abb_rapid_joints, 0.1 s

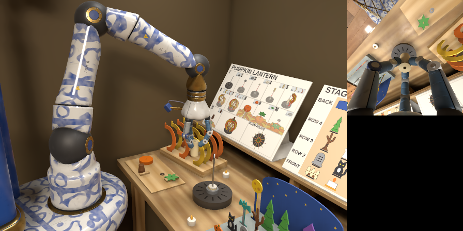R joints -30 19 -62 113 20 59 -41, 414 -151 203, 0 0 -100, 100 -1 0, 20, tips 0 -18 146, 15 8 146, -16 9 146. Torso joints 516. Base. Camera -342 -685 616, 73 60 -33, 64 -77 1
MoveAbsJ [-29.8,18.8,-62.3,113.1,19.6,59.5,-40.9], vmax, fine, tool0;
g_MoveTo 20.2;
Set_thumb [0.0,-18.2,146.2];
Set_index [15.5,8.4,146.1];
Set_middle [-16.0,9.2,146.4];
Set_torso [516.5];
Set_base [0.0,0.0,0.0];

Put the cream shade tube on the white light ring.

MoveAbsJ [-21.1,23.2,-60.4,103.7,21.7,65.9,-44.7], vmax, fine, tool0;
g_MoveTo 5.5;
Set_thumb [0.0,-7.5,141.1];
Set_index [1.8,1.3,138.4];
Set_middle [-2.5,0.7,138.4];
Set_base [0.1,0.2,0.0];
